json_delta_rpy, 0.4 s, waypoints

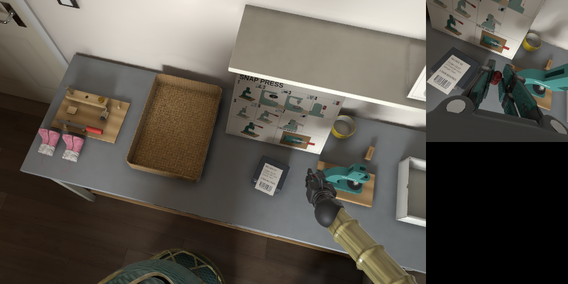R 695 -202 211, 60 29 -74, 42 -91 -1, 18. Base. Camera 236 -52 1370, 30 18 -94, 54 -84 1

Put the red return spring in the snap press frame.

{"arm": {"position": {"x": 0.4, "y": 2.5, "z": -0.7}, "rotation": {"roll": -0.2, "pitch": 0.2, "yaw": -0.2}, "grip": 0.09}, "base": {"forward": 0.0, "left": 0.0, "turn_left": -3.9}}
